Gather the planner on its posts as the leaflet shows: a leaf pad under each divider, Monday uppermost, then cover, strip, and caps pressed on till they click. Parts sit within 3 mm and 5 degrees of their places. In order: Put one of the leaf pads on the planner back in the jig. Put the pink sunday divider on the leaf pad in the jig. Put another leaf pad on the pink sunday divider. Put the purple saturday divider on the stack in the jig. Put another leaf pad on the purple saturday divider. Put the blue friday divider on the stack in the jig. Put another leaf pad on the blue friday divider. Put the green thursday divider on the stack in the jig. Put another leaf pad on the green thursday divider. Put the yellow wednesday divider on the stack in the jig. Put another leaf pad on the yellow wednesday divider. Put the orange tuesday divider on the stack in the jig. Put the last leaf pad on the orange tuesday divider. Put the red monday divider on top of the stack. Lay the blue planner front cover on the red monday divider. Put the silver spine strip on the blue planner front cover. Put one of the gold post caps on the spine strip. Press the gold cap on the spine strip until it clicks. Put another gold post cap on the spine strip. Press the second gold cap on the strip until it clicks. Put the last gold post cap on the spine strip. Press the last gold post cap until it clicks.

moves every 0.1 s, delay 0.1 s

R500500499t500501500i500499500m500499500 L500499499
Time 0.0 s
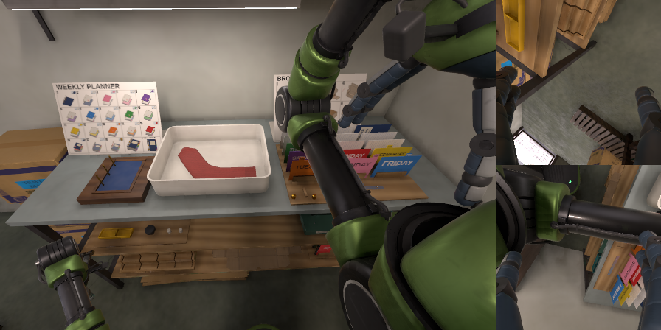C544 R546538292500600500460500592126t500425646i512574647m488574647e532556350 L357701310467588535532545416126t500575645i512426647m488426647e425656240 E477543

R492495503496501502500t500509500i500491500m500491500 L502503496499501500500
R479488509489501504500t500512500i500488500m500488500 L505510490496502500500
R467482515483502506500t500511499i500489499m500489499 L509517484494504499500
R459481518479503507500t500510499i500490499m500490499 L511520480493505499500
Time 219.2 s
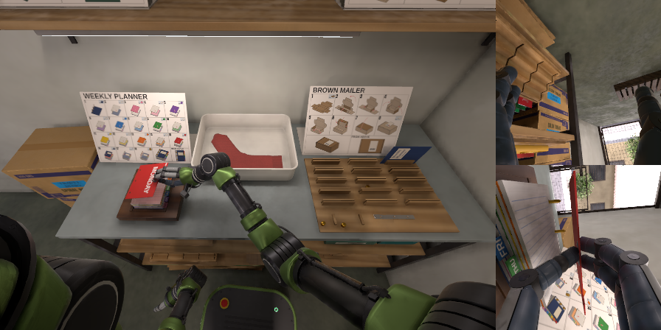C553 R419651349400508501492400500000t500494645i512507646m488506646e524642280 L412766272452587514448484416126t500575645i512426647m488426647e444655223 E506553

hold
hold
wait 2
R501504500502499499500
R501509500503498498500
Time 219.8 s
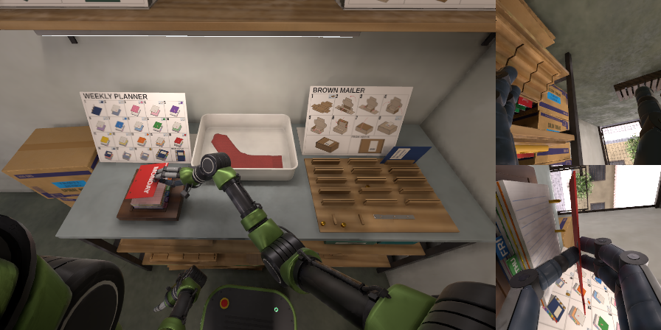C553 R419651349400508501492400500000t500494645i512507646m488506646e524642280 L412766272452587514448484416126t500575645i512426647m488426647e444655223 E506553

R501512500
R501511500502499498500
R500508499501500496500
R500505499501500493500
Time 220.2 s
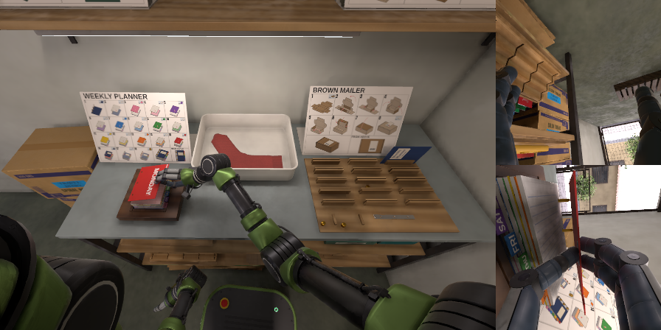C553 R419655349400510499490401497000t500494645i512507646m488506646e524642280 L412766272452587514448484416126t500575645i512426647m488426647e444655223 E506553

R500502499500500493500
hold
hold
Rt500520489i500480489
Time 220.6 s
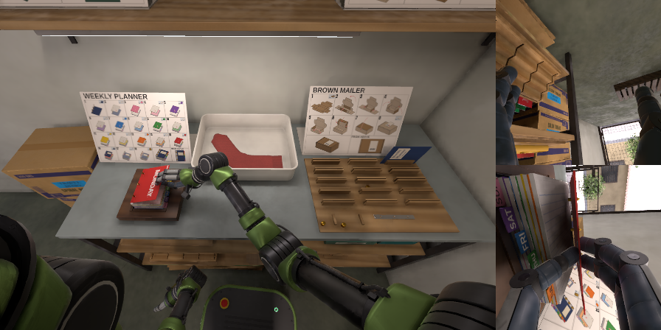C553 R419656350401517500483401497000t500494645i512507646m488506646e523641281 L412766272452587514448484416126t500575645i512426647m488426647e444655223 E506553

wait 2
R502497499t500511495i500490495m500490496
R505495499t500501500i500500501m500499500
R513493499t500499500i500502500m500501500
R523492499499501501500t500498499i500502499m500503499
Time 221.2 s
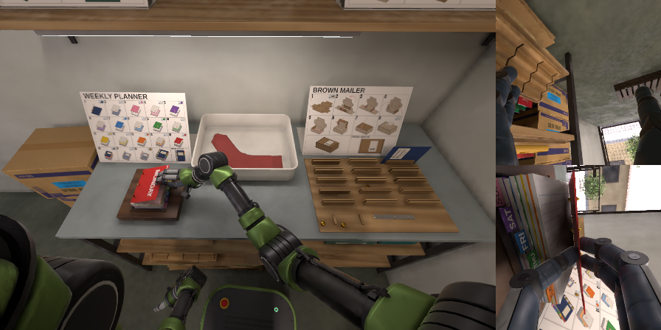C553 R419656350401517499483402497000t500493645i512508646m488507647e523641281 L412766272452587514448484416126t500575645i512426647m488426647e444655223 E506553

R537489500495507506500t500497499i500503499m500503499
R549488501490513511500t500492500i500508500m500508500
R559487502485518516500t500490500m500509500
R565489504483521519500i500506500
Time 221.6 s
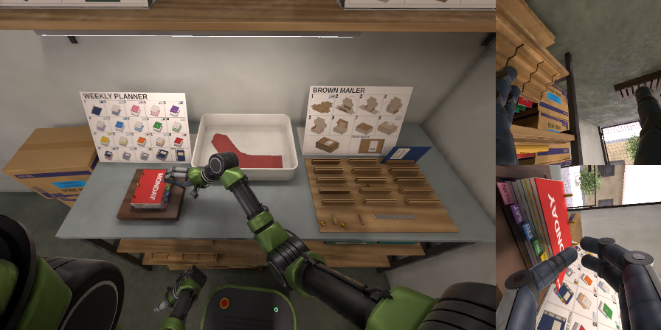C553 R430653350401513505488401503005t500489645i512512646m488511646e529646277 L412766272452587514448484416126t500575645i512426647m488426647e444655223 E506553

R568492506482522520500t500495500i500503500m500504500
R570494507482522520500
R570496507482522520500
R570496508482522520500
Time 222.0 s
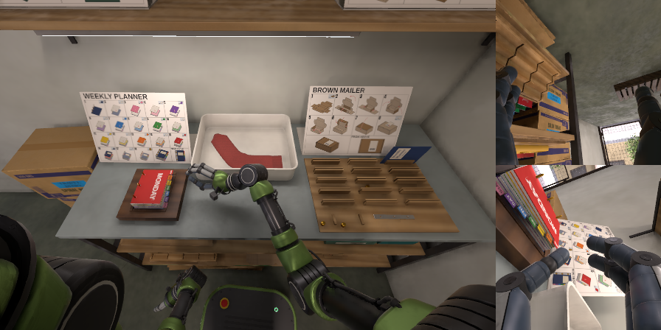C553 R451649353404495529512403523020t500481645i512518646m488518646e543654264 L411766272452587514448484416126t500575645i512426647m488426647e444655223 E506553

R570497508482522520500
R569496508482522520500
R569497508481522520500
R569497508482522520500
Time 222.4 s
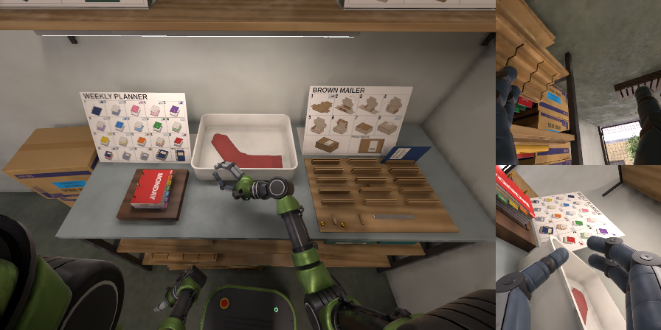C553 R475648356418484554540416536020t500480645i512518646m488518646e552658251 L411766272452587514448484416126t500575645i512426647m488426647e444655223 E506553

R569497509482522520500
R568496509482522519500
R568496509482523519500
R568496509482523519500
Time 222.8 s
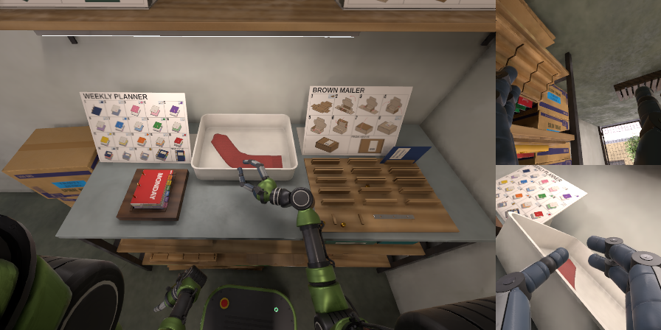C553 R499647360438482577567436538020t500480645i512518646m488518646e555659239 L411766272452587514448484416126t500575645i512426647m488426647e443655223 E506553

R568496509482523519500
R568495509482522519500
R568495510482522519500
R569495510482522519500
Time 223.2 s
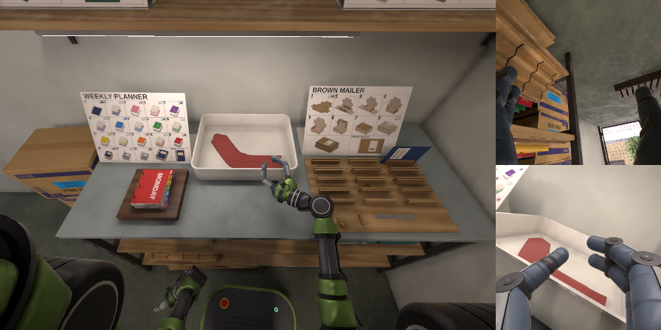C553 R522646364464490593587461530020t500480645i512518646m488518646e555658232 L411766272452587514448484416126t500575645i512426647m488426647e443655223 E506553

R568495511482523519500
R568495511482523519500
R568494511482523519500
R568494511482523519500
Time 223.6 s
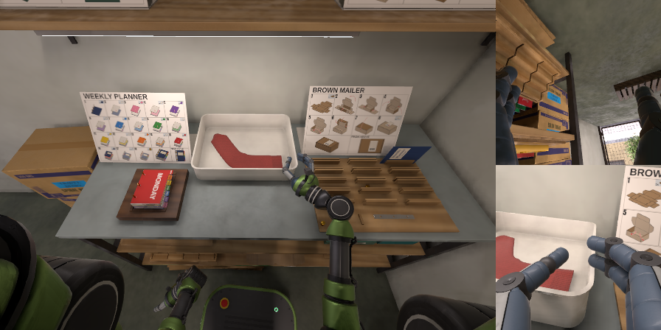C553 R546645368489505599598486511020t500480645i512518646m488518646e554658231 L411766272452587514448484416126t500575645i512426647m488426647e443655223 E506553

R568494511482523519500
R568495511482523519500
R568495511481523519500
R568495512481523519500
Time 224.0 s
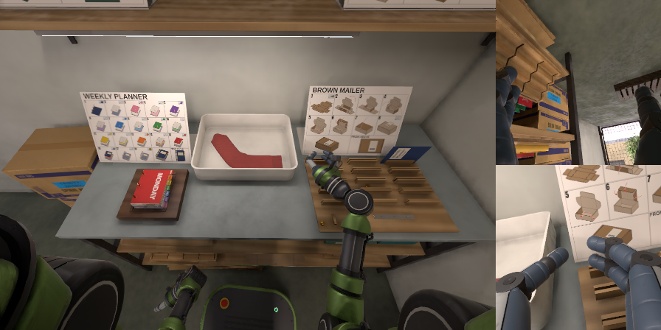C553 R570644371511526596599508486020t500480645i512518646m488518646e555659238 L411766272452587514448484416126t500575645i512426647m488426647e443655223 E506553

R568495512481523519500
R568495512481523519500
R568495512481523519500
R569494512482523519500
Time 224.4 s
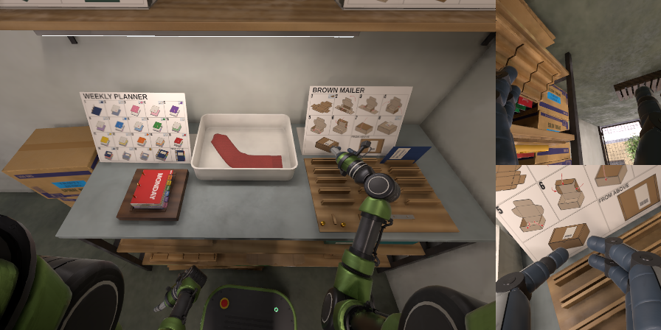C553 R593643375526550583588523458020t500480645i512518646m488518646e562657252 L411766272452587514448484416126t500575645i512426647m488426647e443655223 E506553

R570494512482522518500
R570493512482522518500
R570493512482522518500
R570493512482522518500
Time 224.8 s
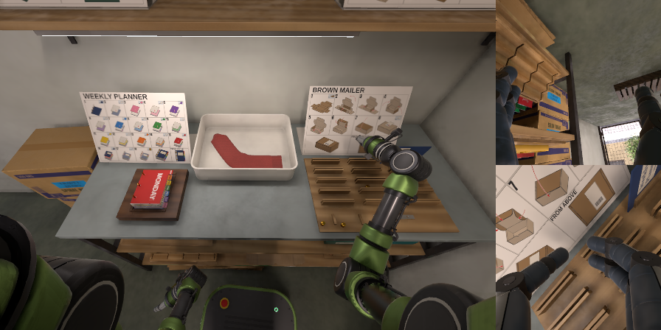C553 R616642379531572562568529433020t500480645i512518646m488518646e574651269 L411766272452587514448484416126t500575645i512426647m488426647e443655223 E506553

R571493512482522518500
R570494512482521518500
R569495512482522518500
R566497511482522518500
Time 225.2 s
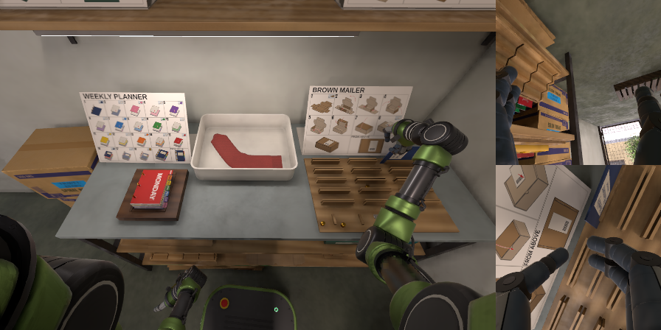C553 R640641383526589538542525413020t500480645i512518646m488518646e589638285 L411766272452587514448484416126t500575645i512426647m488426647e443655223 E506553

R559500511482522518500
R550504509483521517500
R536508506485518516500
R523510503487515513500
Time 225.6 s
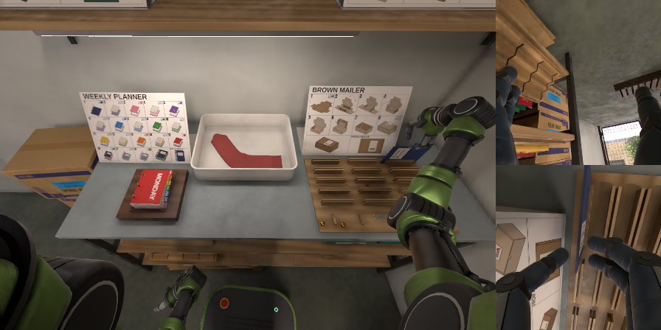C553 R661642387511599512515511402020t500480645i512518646m488518646e605615299 L411766272452587514448484416126t500575645i512426647m488426647e443655223 E506553

R510508501492510508500
hold
hold
hold
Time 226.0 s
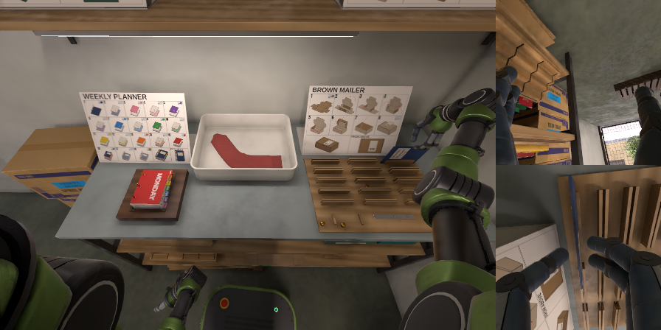C553 R667645387500600500500500400020t500480645i512518646m488518646e611600304 L411766272452587514448484416126t500575645i512426647m488426647e443655223 E506553

hold
hold
hold
R498498499
hold
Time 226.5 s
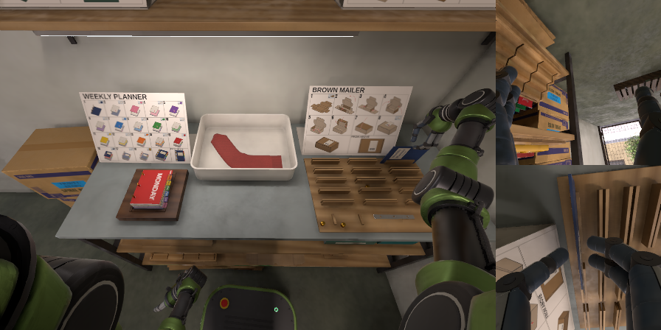C553 R667645387500600500500500400020t500480645i512518646m488518646e611600304 L411766272452587514448484416126t500575645i512426647m488426647e443655223 E506553

hold
R498498499
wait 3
R499507499t500504500i500496500m500495500
R499515500
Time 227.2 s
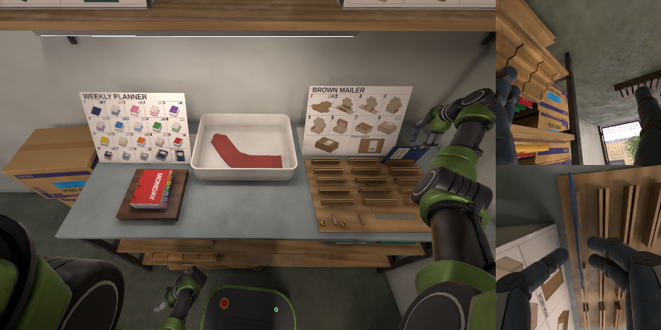C553 R666645387500600500500500400020t500480645i512518646m488518646e611600304 L411766272452587514448484416126t500575645i512426647m488426647e443655223 E506553

R499519500m500495500
R499517500500501500500t500504500i500496500m500495500
R499511499i500496500m500495500
Rt500504500i500496500m500495500
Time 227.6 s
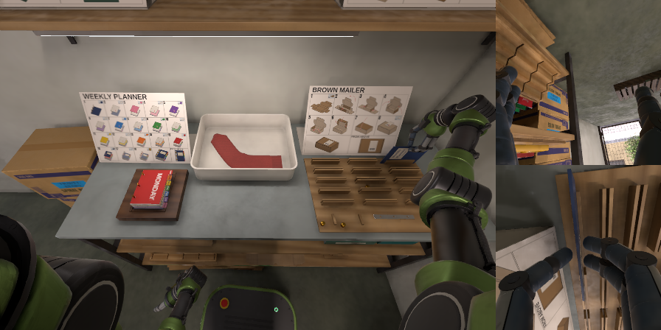C553 R666651388500600500499500400010t500485645i512513646m488512647e611601304 L411766272452587514448484416126t500575645i512426647m488426647e443655223 E506553

R498502499t500504500i500496500m500495500
R499499499t500504500i500496500m500495500
R499490499t500504501i500496501m500496500
R498479499500499499500t500499500i500496500m500500499
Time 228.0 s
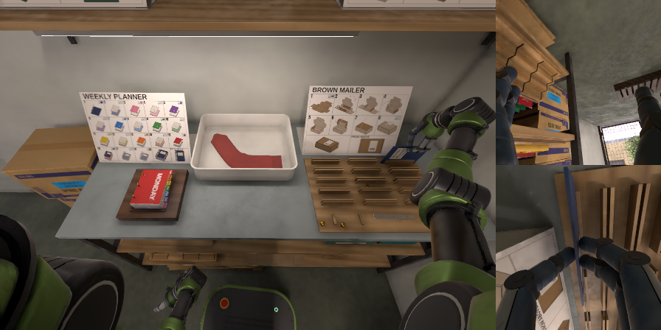C553 R666652388500600500499500400001t500489645i512508646m488507647e611601304 L411766272452587514448484416126t500575645i512426647m488426647e443655223 E506553

R496467499503497496500t500503498i500498499m500495498
R490463498506494492500t500513494i500492496m500489495
R478466495510490486500t500521489i500486493m500483492
R465473493512486482500t500523487i500484491m500482491
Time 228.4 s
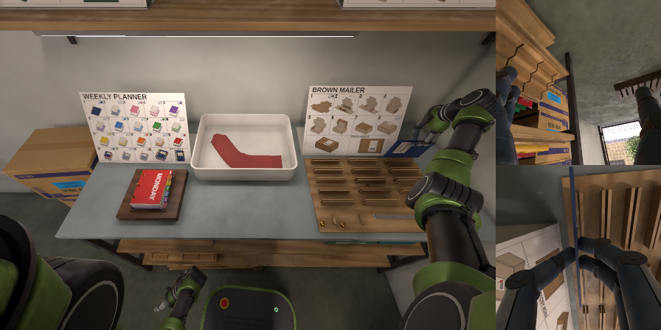C553 R665642388505600504503504400000t500491645i512507646m488506646e609604303 L411766272452587514448484416126t500575645i512426647m488426647e443655223 E506553

R450482490514483479500i500483491
R439488488516482478500t500521488
R430493486516481478500m500481491
R427496485516481478500
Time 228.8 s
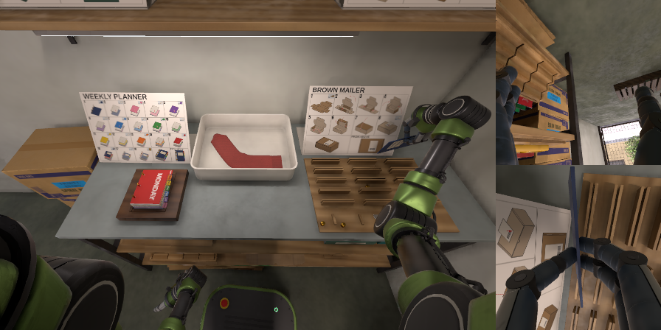C553 R649636385526593524524517405000t500492644i512506646m488506646e597626295 L411766272452587514448484416126t500575645i512426647m488426647e443655223 E506553

R426498485515482479500
R426500486515482479500
R426500487515482479500
R426500487515481479500
